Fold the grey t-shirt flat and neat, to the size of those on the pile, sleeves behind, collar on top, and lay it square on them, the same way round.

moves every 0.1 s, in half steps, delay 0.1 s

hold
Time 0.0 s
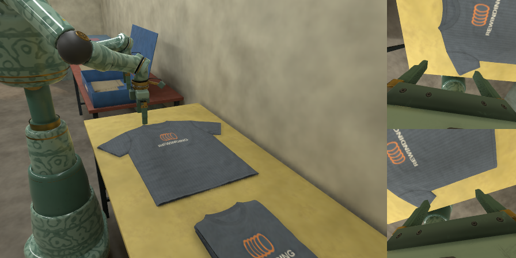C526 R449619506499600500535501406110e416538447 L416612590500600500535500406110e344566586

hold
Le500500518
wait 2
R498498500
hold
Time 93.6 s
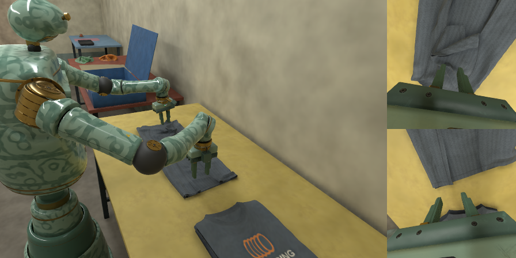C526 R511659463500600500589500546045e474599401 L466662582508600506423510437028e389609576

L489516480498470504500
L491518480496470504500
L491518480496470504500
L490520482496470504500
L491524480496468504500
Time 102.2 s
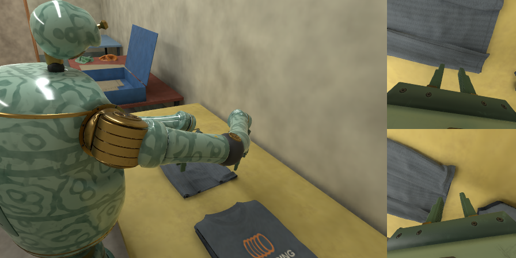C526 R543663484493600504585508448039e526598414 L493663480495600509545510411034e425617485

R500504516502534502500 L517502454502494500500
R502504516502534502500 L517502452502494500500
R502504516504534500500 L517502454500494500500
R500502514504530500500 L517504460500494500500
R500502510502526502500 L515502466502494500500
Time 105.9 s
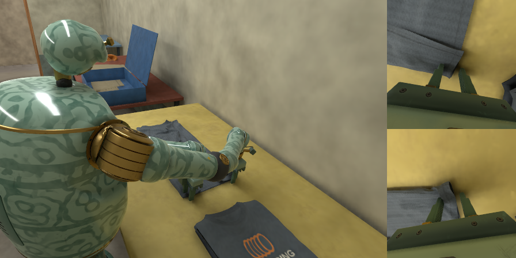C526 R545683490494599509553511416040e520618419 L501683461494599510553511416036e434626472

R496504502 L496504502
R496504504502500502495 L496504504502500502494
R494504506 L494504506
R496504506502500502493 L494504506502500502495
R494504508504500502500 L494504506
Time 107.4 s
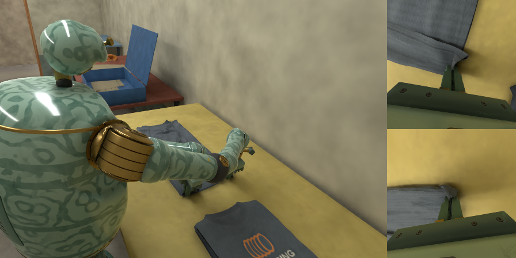C526 R543683494490598516552519417005e519618419 L499682464490598516552519417003e434626472

hold
R498506500500500500490
hold
hold
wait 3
R500500498498500500500 L498500504498500500500
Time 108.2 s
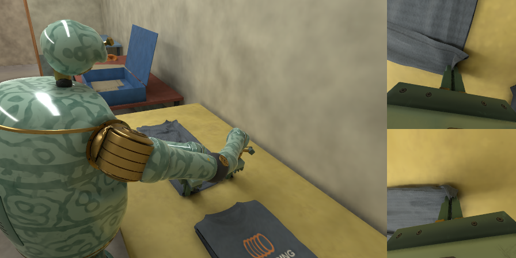C526 R542683494490598516552519417005e519618419 L499682464490598516552519417003e434626472

R500492498496502498500 L498494504498500498500
R500482498496502496500 L498484502496500496500
R500470498494500496500 L498474502494502496500
R500462498494502494500 L498466502492502496500
R500460500492502494500 L498462502492502496500
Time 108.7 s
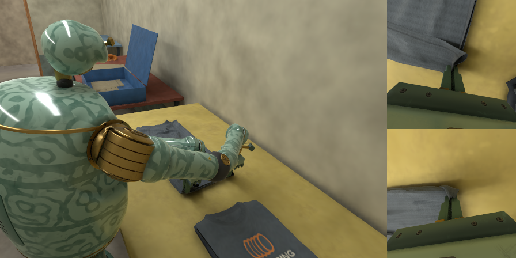C526 R543677494494599512551513415004e520617419 L499677465493599511552513415003e432627475

R500458500492502492500 L498460502492502496500e495490530
R498458500494502492500 L498458502492502496500e497482538
R498458500494502492500 L498458502492502496500e497482532
R500458500494504492500 L500458502492502496500e497480532
R500458500494504492500 L498460504492502496500e497476536
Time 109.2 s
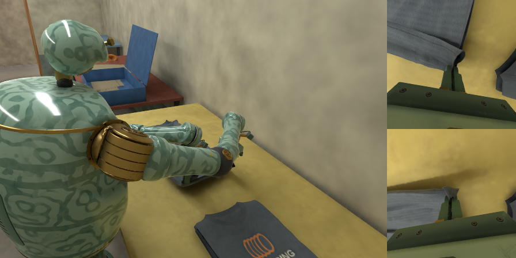C526 R543666494502600506550504414004e522613420 L499666465498600504550504414003e431623484

R498460500492502490500 L498460502490502496500e497480532
R498458502492502490500 L498458502490502496500e497484524
R498458500494504492500 L498458502492502496500
R498456500494504492500 L498460504492502496500
R498460500494504492500 L498458502492504496500
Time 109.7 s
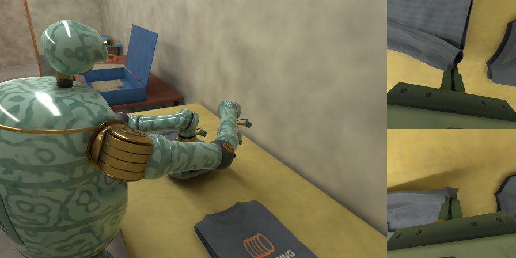C526 R542654494511599500547495412004e522608423 L498654466502600496549495413003e430618491

R498460502494502494500 L496458502492502496500
R498460502492502494500 L498460504492502496500
R498458502492504492500 L498460502492502496500
R498458502494504492500 L498458502492502498500e500484512
R498462500494502494500 L498464502492502498500
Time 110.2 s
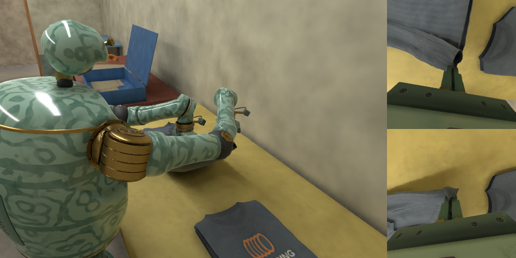C526 R542643495517598494544487411004e521601427 L498643467506599488546487412003e430613496

R498468500494502496500 L498468502494502496500
R498476500496502496500 L498476502496502498500
R500482500498502496500 L498484500
L498492500498500500500
R500496500 L500496500
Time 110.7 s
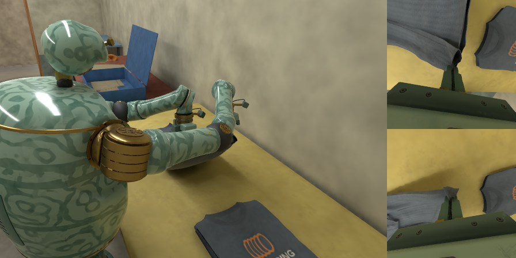C526 R542638495520597491543483411004e521598429 L497637468507599484545483412003e430610498

R498498500
hold
hold
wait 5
L498498498 B501501501
B504508501
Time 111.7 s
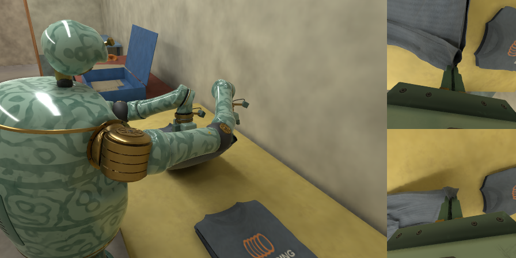C526 R542638495520597491543483411004e521598430 L497637468507598484545483412003e430610498

L500500500 B507517500
B511527499
B515534500
B518541500
B519545500
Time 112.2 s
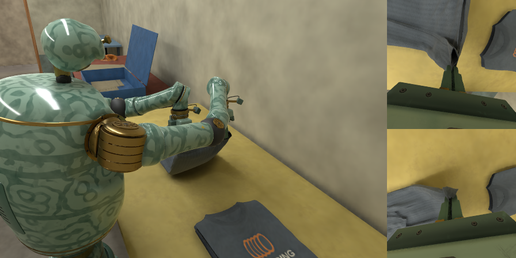C526 R534638510520598491543483411004e513598445 L490637483507598484545483412003e422610513

B520548500
B521549500
B521549500
B520547500
B518543500
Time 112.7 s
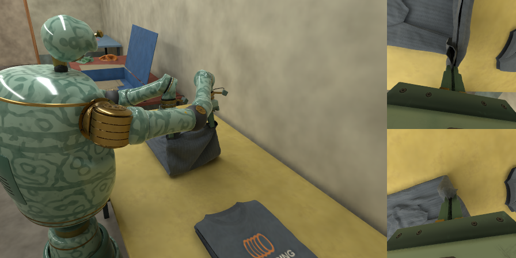C526 R522638534520597491543483411004e500598471 L478638506507598484545483412003e409610539

B515536500
B512529500
B509521500
L500498496 B506512500
hold
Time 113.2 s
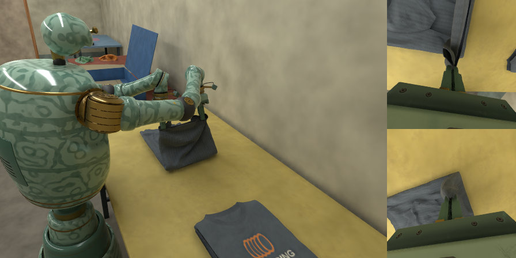C526 R514638550520597491543483411004e492597485 L469637523508598484545482412003e402610553

hold
hold
hold
hold
hold
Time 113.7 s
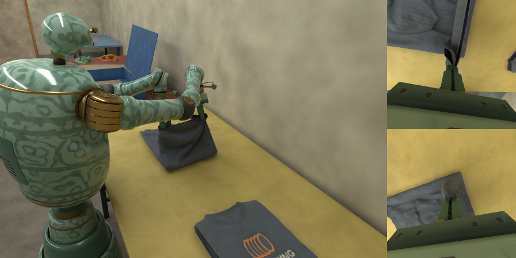C526 R514638550520597491543483411004e493598485 L469637523507598484545483412003e402610553

hold
hold
hold
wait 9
R500500500 L496502504
R500504500500502498500 L492504512
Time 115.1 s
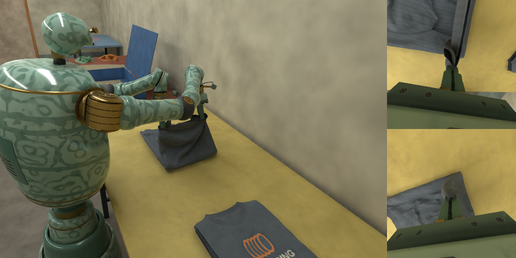C526 R514638550520597491543483411004e492598485 L469637523507598484545483412003e401611554

R500506500498504496500 L487506520498502498500
R500508500498504496500 L485508526496504498500
R500508500498502496500 L485510528498504498500
R500510500498502496500 L485512528498504498500
R500508500498504496500 L487508522
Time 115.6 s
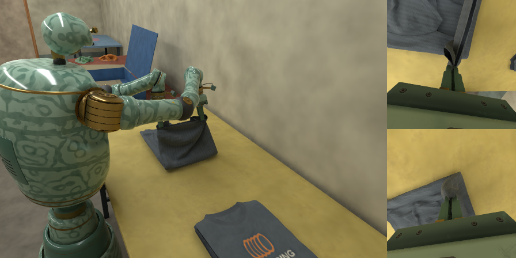C526 R514640550523597489540480410004e491598485 L466640529509598482543480412003e396614557

R500504500 L490504514
L494502508
R500500498
hold
hold
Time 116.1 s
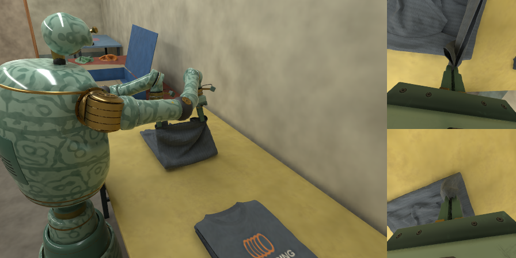C526 R514641551524596488538479410004e491599486 L464641532509598482542480412003e394615559

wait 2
B501501500
B503508500
B508518500
B512529500
B516537501
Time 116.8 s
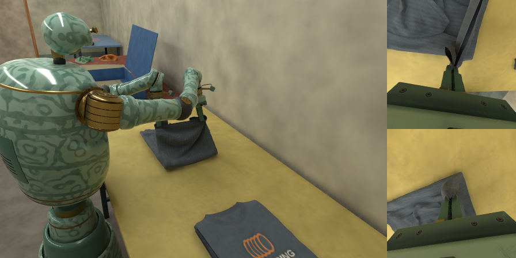C526 R511641557524596489538480410004e487599493 L461641539509598482542480411003e391615566

L498500502 B518542501
B519544500
B518543500
B516538500
B513529500
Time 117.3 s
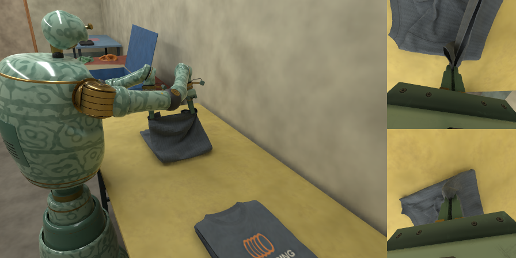C526 R500641579524596488538479410004e476599515 L450641560509598482542480412003e379615588

B509519500
B504509500
hold
hold
hold
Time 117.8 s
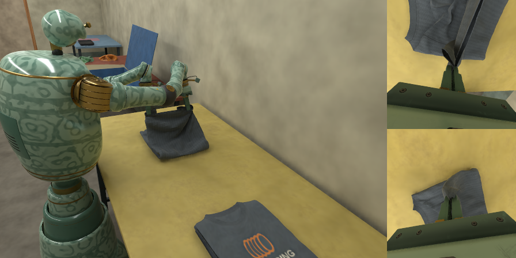C526 R497641585524596488538479410004e473599520 L447641567509598482542480412003e377615593

hold
hold
hold
hold
hold
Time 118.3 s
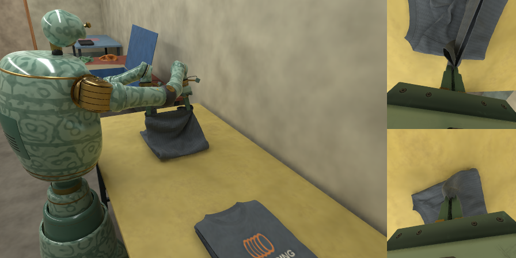C526 R497641585524596488538479410004e473599520 L447641567509598482542480412003e377615593

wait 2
R498502502 L498502502
R496506506 L496506504498500498500
R494510508500500498500 L494512508496500498500
R492514510 L492514512494500498500
R492518514502500498500 L492518516494500498500
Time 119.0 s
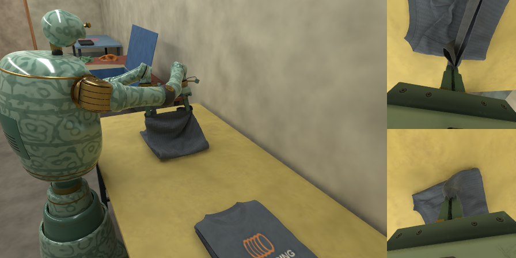C526 R495644587525596489538479410004e471599522 L445644569510597478542476412003e374617593

R490520518502498498500 L490520518494500496500
R490522518 L490522518494498496500
R490522516500500496500 L490522518494498496500
R490520516502500496500 L490522516492500498500
R490520518502498498500 L490520518494500498500
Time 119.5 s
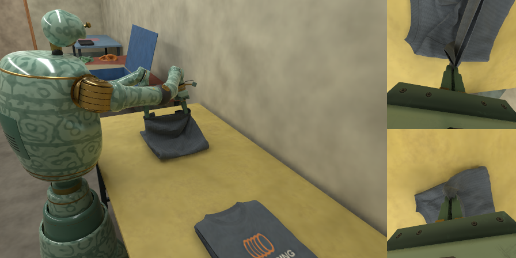C526 R493650592527596490538479410004e466600526 L443650573513595473542470414003e368624593

R490520518502498498500 L490520518494500496500
R490520518 L490520516494500496500e482524492
R490518514500500498500 L492520516494500498500
R492514512500500496500 L494518514494500498500
R494512510 L494512510
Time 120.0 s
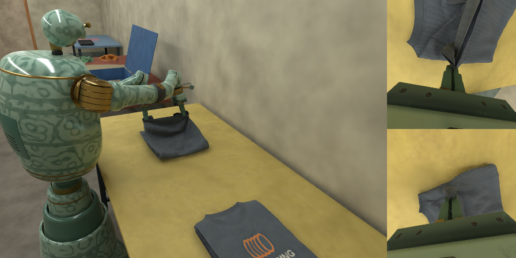C526 R490655596529595490539479410004e460600530 L441656578516593467541464416003e364629592

R494508508 L494508506498500498500
R496502504502500500500
hold
hold
R500500498
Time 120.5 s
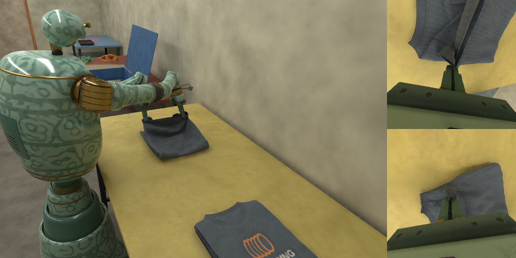C526 R490657597529595491539480410004e459599531 L440657579516593466540463417003e363630592

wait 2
R500498498
R500498496 L502498498
R500498494 L502498494 B501502500
R502498492 L502500492 B502503500
R504498492 L502500492 B502504501
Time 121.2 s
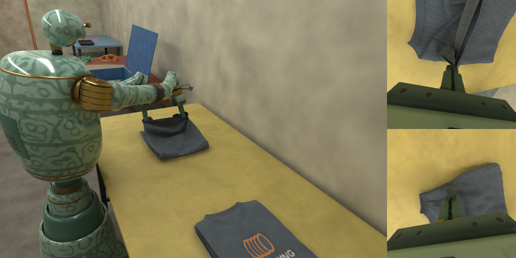C526 R490657597529595492539480410004e460601531 L441657579516593466540463417003e363630592

R506500488 L504500488 B502505501
R506500482 L506498484 B503506501
R507498480 L508498482 B504507501
R509498480 L509498480 B504509501
R511500478498502500500 L509500478 B505510501
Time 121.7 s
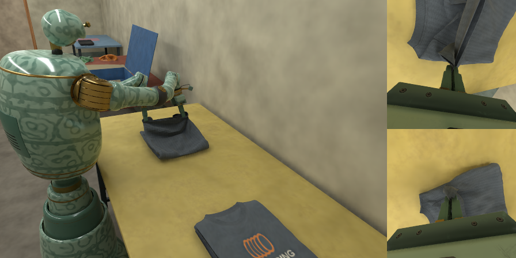C526 R490657597529595492539480410004e464604530 L441657579516593466541463417003e363630595

R511500476 L509498478 B505510502
R511498474 L511498476 B506510502
R513498470 L513498472500502500500 B506511502
R515500470 L513500470e517504480 B506513502
R515498470 L513500470 B506513502
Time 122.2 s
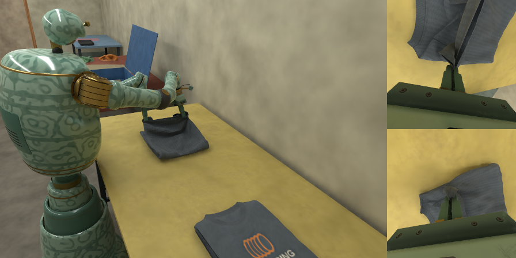C526 R490657597529595491539480410004e467608530 L441657579516593467541463417003e363630598

R513498468500502500500 L513498470 B507513502
R515500464 L515498468 B507514502
R517500464 L515500468 B507515502
R513498466 L515498466500502500500 B508515502
R515498466 L515498466 B508514502
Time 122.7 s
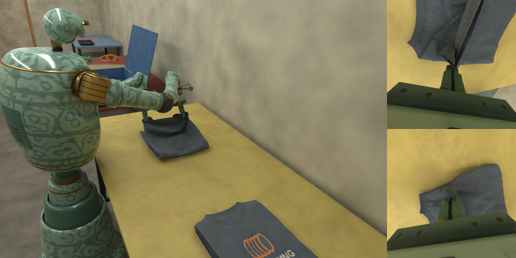C526 R490657597529595492539480410004e470611529 L440657579516593467541463417003e363630601

R519500464498502500500 L517498466 B508514502
R517500462 L515500466 B507515502
R515498464500502500500 L513498466500502498500 B507515502
R513498466 L513498468e517502476 B507515503
R515498466 L515498466e519502474 B507514503
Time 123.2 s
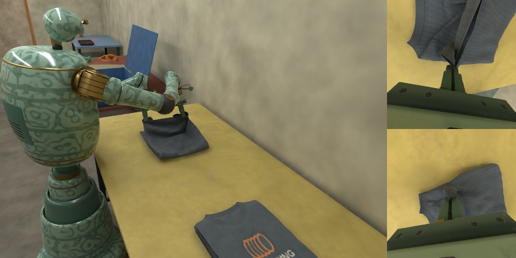C526 R490657597529595491539480410004e471612529 L440657579517593467540463416003e363630604

R515500468 L515500468 B507514502
R515500468500502500500 L515500470 B507513502
R515498468 L513498470500502500500 B507513502
R513498470 L513498472 B507512502
R513498472 L511498474 B506512501
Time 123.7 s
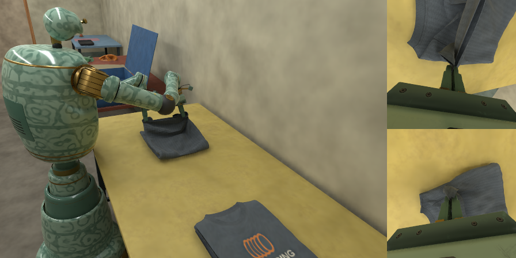C526 R490657597529595492539480410004e472612529 L441657579516593467541463417003e363629607

R513500474498502500500 L511498476 B505511501
R509498476 L509498476 B505510502
R509498478 L509498478 B505509502
R511500480 L508500482 B504508501
R508500482 L508500484 B504507501
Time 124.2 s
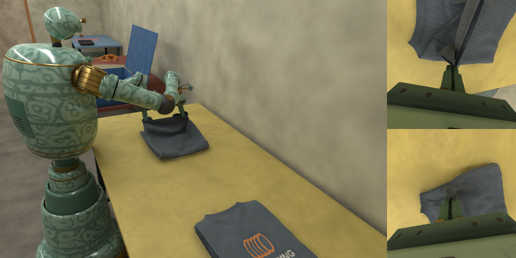C526 R490657597529595491539480410004e471612530 L441657579517593467541463417003e363628609

R504498484 L504498484500502500500 B503506501
R504498488 L504498488 B502505501
R504498490 L504498490 B502504501
R502498492 B502503500
L500500496
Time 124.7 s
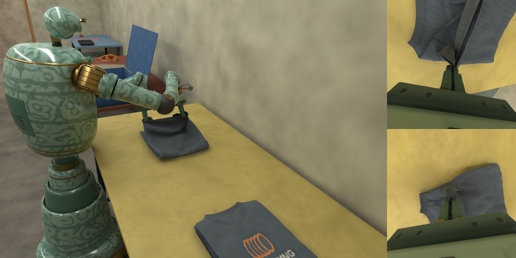C526 R490657597529595491539480410004e471612530 L440656579516593467541463416003e363627610

R500500498 L500500498
hold
hold
hold
hold
hold
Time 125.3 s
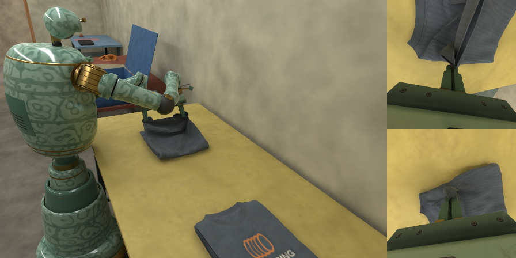C526 R490657597529595491539480410004e471612530 L441657579516593467541463416003e363627610

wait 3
R498502502498500500500 L498502502
R496506504496500500500 L496506504498500500500e494500514
R494510508494502502500 L494510508496500498500e489500520
R492512512492502502500 L494512510496500498500e488504518
R492516514488502500500 L492516512496500498500
R492518516488502502500 L492518514494500496500
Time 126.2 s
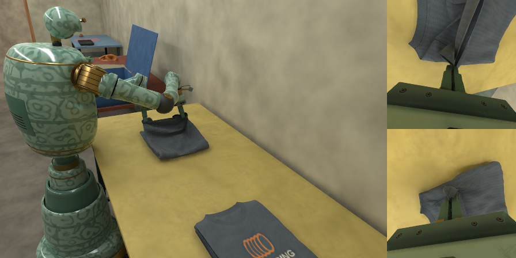C526 R488660599527595484538474411004e469613536 L439660581517592464540460418003e361628613

R492518516488502502500 L492520514494500496500
R492520514488502500500 L492520514494500498500
R492520514488502500500 L492520514494500498500
R492520514486502502500 L492522512494500496500
R492520516486500502500 L492520512494498496500
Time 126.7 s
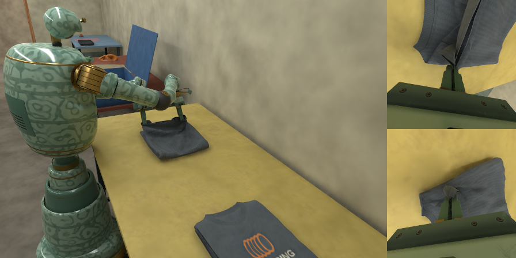C526 R486666604525593472537464414004e463613547 L437666585520589459539454420003e355633615

R492520514488500500500 L490522514494498496500
R492522514488500500500 L492522512492500496500
R492522514486498500500 L492522512492498498500
R492520512488498500500 L492520512494498498500
R494516510490500498500 L494516508496498496500
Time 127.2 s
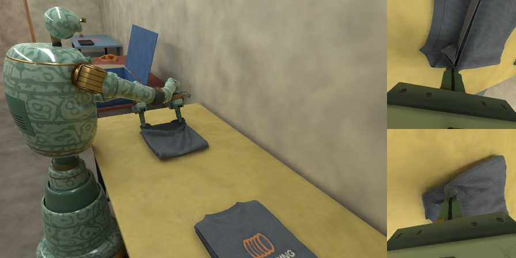C526 R485672607525589461538454419004e455613559 L435672588523586454539448424003e350637615

R496510506492500498500 L496512506496498498500
R496506504494498498500 L496508504
hold
hold
L500498500
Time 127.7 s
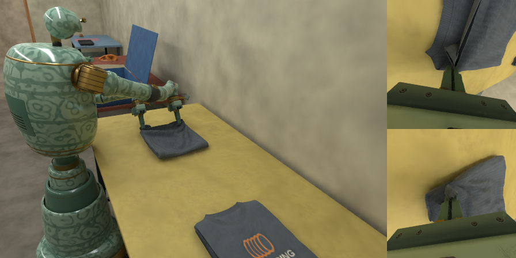C526 R484674609526586457538450422004e450612564 L434674589525584452539446425003e349638615

hold
hold
hold
hold
R498504504508500510510 L498502502510500504509
R496506508518500518522 L496504506520500511522
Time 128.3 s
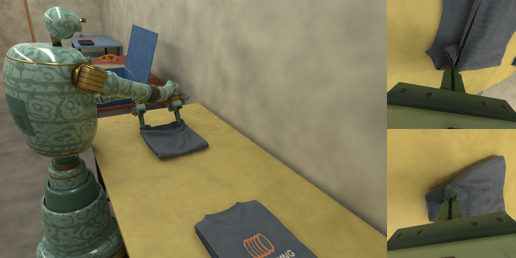C526 R484675609523588459539453421013e451612563 L434674590524586454539449424006e349637615

R496504510524500519500 L494502510526500513500
R494500510528500515500 L492502514528500515500
R492500514526500513500 L492502516528500513500
R490502518524500513500 L490502516524500513500
R487504520522500511500 L487502520520500513500
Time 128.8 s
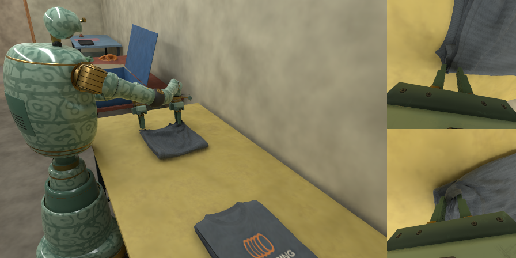C526 R482675613510598481544479413026e458615553 L432675594512597477544474414025e354633616

R487504522518500508500 L487504522518502510500
R487502524512500506500 L487502522516502508500
R487498522506500504500 L487498522516500506500
R492484516504500502500 L492486516512500504500
R496472508504500502508 L494472508506500504508
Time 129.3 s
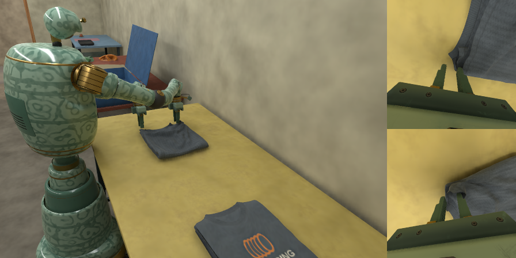C526 R479675619504599491545490411026e458615553 L429675599505599491545490411025e356630618

R498458502504500502500 L498460502500500502500
R500450498504500502516 L502452498498500498510
R502450494504500502500 L502450494496500498500
R504456490504500502508 L504454490496500498508
R504466488504500502500 L504466490496500498500e508490500
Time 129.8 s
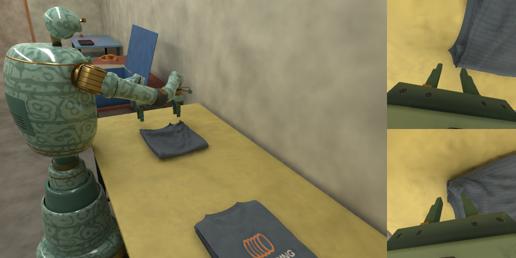C526 R479662618502600496545495411053e462612550 L430662598506599490545488412051e358625621

R504476490504500502500 L504476492496500498500
R500486496 L500488494496500500500
hold
hold
hold
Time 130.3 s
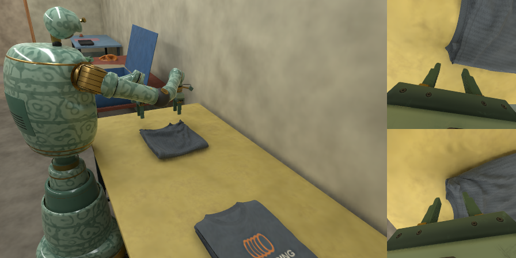C526 R480659617502600497545496411053e464611548 L430659598506599487545486412051e359624621

R500498498498456502500
R500498498498412502500
R500500500498398502500
R500500500498398504500
R498500498498398504500
